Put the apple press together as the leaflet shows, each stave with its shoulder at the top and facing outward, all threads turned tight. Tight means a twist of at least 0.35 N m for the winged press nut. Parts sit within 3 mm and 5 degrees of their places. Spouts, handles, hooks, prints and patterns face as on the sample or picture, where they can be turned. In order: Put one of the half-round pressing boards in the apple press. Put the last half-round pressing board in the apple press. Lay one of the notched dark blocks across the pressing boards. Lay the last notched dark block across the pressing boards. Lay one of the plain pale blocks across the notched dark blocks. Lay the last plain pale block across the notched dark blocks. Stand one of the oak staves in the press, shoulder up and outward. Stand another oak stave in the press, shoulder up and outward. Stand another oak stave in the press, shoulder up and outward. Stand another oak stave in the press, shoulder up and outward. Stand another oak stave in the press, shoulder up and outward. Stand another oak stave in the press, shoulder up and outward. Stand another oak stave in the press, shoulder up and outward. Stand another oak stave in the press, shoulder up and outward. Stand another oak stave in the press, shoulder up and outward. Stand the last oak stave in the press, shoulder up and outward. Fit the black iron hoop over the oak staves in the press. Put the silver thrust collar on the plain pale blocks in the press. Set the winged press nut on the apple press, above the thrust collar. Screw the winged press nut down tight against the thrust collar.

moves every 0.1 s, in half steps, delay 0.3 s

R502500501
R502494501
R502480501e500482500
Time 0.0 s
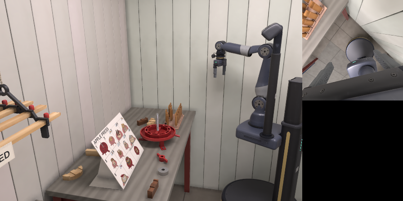C518 R631616737500600500573500568110e694562682

R500464500e500464500
R500454500e500456500
R502450501e500458500
R502450501e500458500
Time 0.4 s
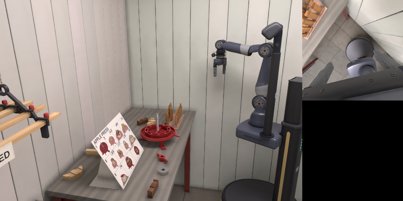C518 R631613737500600500573500568110e694561682

R502458501e500458500
R500462500e500458500
R502470501e500458500
R502482501e500470500
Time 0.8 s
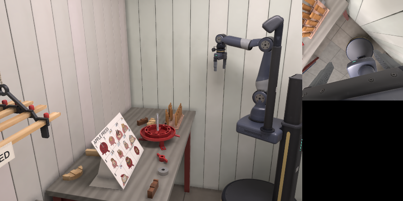C518 R631603737500600500573500568110e694551682

hold
hold
hold
hold
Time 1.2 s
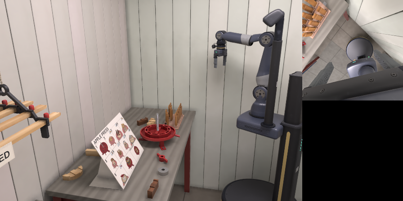C518 R631598737500600500573500568110e694543682

hold
B502504504
B505511511
B510521520
B514531529
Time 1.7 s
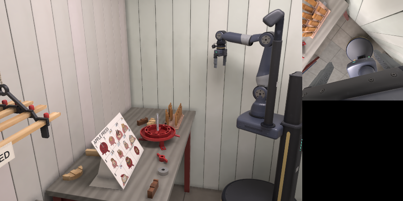C518 R631598737500600500573500568110e694543682

B517540537
B519548545
B522553550
R499500497 B524557554
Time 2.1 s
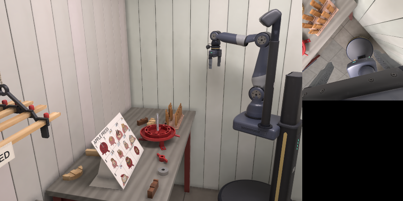C518 R616598729500600499568500573110e685543679

B525560556
B525563558
B524563559
B524561558
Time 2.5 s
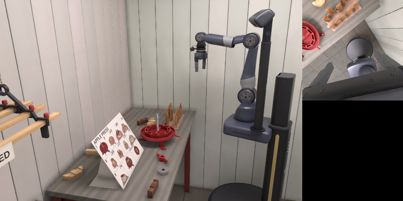C518 R584598706501600499556500583110e661543667

B524558555
B522552550
B519545543
B516538536
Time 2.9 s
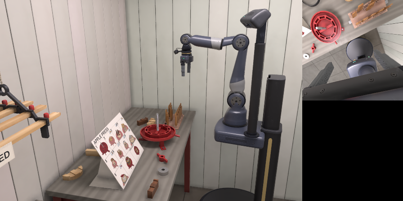C518 R554597672500600500541500591110e636543648

B513529528
B510521520
B505511510
B503505503
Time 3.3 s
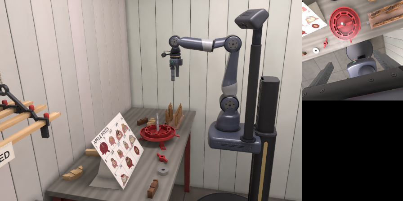C518 R535598646501600500529500596110e619543631

B506507500
B513515500
B520524500
B526532500
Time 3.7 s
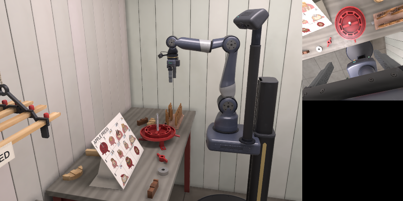C518 R531597640500600500526500596110e614543626

B532538501
B536542501
B540547501
B542550501
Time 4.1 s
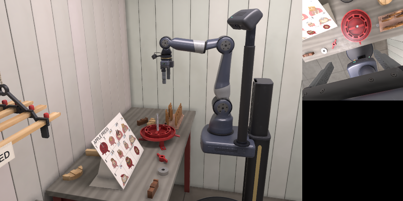C518 R519597631500600500526500596110e604543619

B543552501
B543551500
B541550500
B539546501
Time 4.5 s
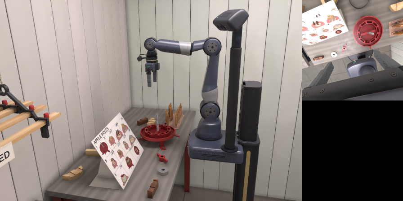C518 R496597615500600500526500597110e582543604

B536544501
B532538501
B526531500
B520524500
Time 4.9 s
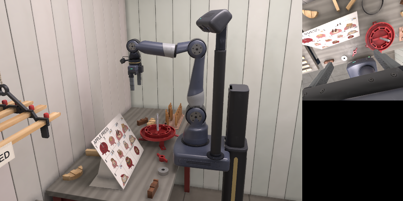C518 R474597599500600500526500597110e559543588

B513516500
B506507500
hold
hold
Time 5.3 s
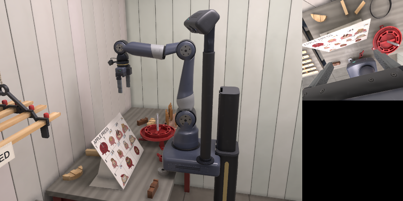C518 R460597590501600500526500597110e544543577

hold
hold
R505512517500510500500
R510526536500522500500
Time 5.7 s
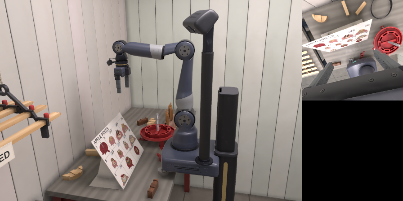C518 R459597589501600500526500597110e542543576

R516546561499540502500
R522562585501556503460
R526570599502564501460
R528574604502568501460
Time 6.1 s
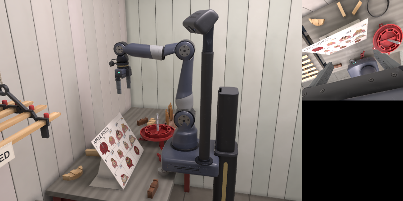C518 R460601594500600500537500593110e542543576

R528576604499570502460
R529576606501570503460
R529576606501570503460
R529576606501570503500
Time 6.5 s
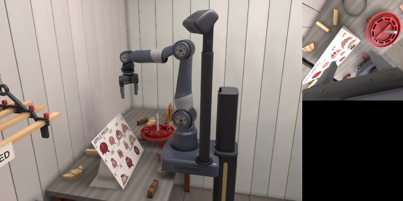C518 R466616616499600500576501565085e541543577

R527576606499568502500
R529578606499570502500
R529578608501570503500
R529576608502570501500
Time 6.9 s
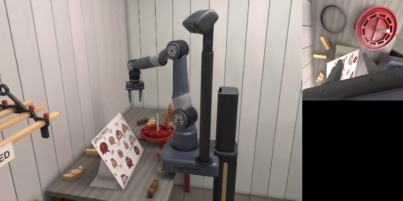C518 R472632638497600500598502518049e533544584

R527576608499570502500
R527578608499570502500
R529578606499570502500
R529578608499570502500
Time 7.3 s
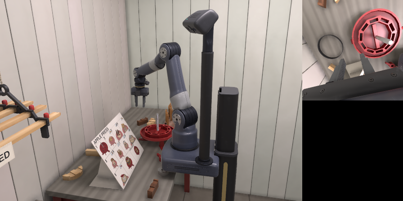C518 R478648661497600501594503466040e525548599

R527576606499570504500
R527578608499572504500
R529578606499570502500
R529578608499570502500
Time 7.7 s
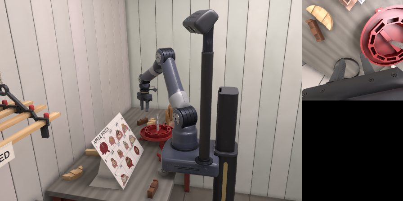C518 R484664684496600501564503423040e519557619

R527576606499570504500
R527578606497570503500
R524574592497562501500
R518564575499548502500
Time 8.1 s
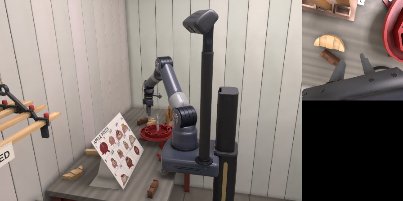C518 R491681707494600501517502401040e518572638

R510546548501532503500
R504528523502516501500
R502514507
R499508502
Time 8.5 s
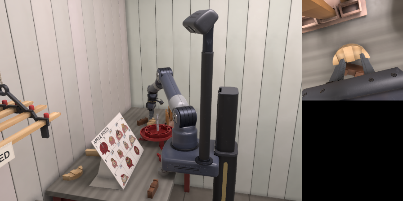C518 R495695725493600501475500403040e519592654

hold
hold
R501502498
hold
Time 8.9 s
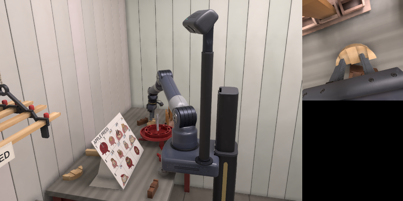C518 R496698727494600502471500404040e520596656

hold
R501504496
R504510495
R504516495
R504520495
R503518497
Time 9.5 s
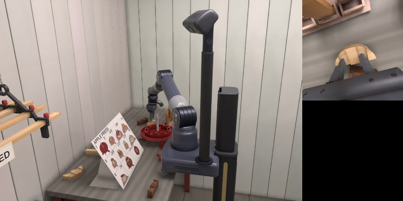C518 R496699726494600502471501404040e520596656

R501512498
hold
R501504498
R501504498500500500473
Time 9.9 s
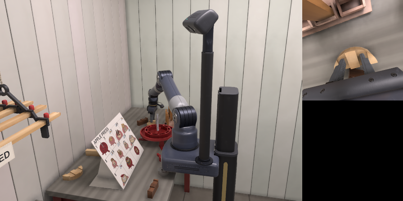C518 R497702726494600502471500404040e520597656

hold
R500502500
hold
hold
